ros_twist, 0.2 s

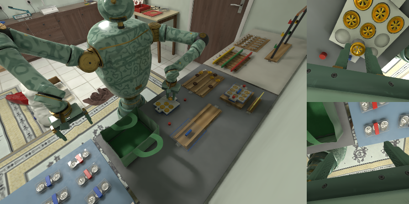R 310 -456 215, 0 0 -100, 0 -100 0, 110. L 363 107 45, 0 0 -100, -94 -34 0, 33. Base. Camera 811 -423 741, -53 44 -73, 68 73 -6

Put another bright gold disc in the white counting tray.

right_twist: {linear: {x: 0.000, y: 0.000, z: 0.000}, angular: {x: 0.00, y: 0.00, z: 0.00}}
right_gripper: {position: 0.110}
left_twist: {linear: {x: 0.000, y: 0.002, z: -0.015}, angular: {x: 0.00, y: 0.00, z: 0.00}}
left_gripper: {position: 0.029}
cmd_vel: {linear: {x: 0.000, y: 0.000}, angular: {z: 0.00}}
